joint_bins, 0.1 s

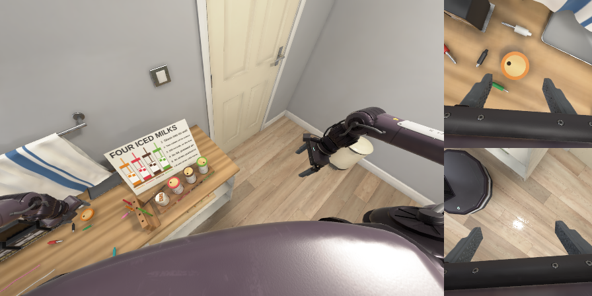R joints 42 89 -62 103 -62 8 33, 387 -418 251, 9 25 -97, 94 -34 0, 110. L joints 59 75 -107 68 -33 -2 137, 395 618 96, 17 19 -97, 74 -67 0, 75. Torso joints 891. Base. Camera 126 -12 832, 57 -10 -82, -18 -98 0

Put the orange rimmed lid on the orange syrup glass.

128 128 128 128 128 128 128 255 128 128 128 127 128 129 128 175 128 128 128 128
